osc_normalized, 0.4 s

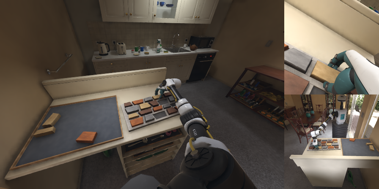R 521 -605 914, 7 20 -98, 96 -27 1, 36, tips 16 21 124, 24 73 125, 6 73 125, -10 43 55, -22 42 51. Base. Head -38 36. Camera 77 -59 1463, 62 -49 -61, -61 -79 2

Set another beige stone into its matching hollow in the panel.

[0.000, 0.000, 0.000, 0.000, 0.000, 0.000, 0.50, -0.019, -0.223, 0.081, 0.015, 0.121, 0.034, 0.006, 0.108, 0.035, 0.000, 0.000, 0.000, 0.000, 0.000, 0.000, 0.000, 0.000, 0.000, 0.000, 0.000]
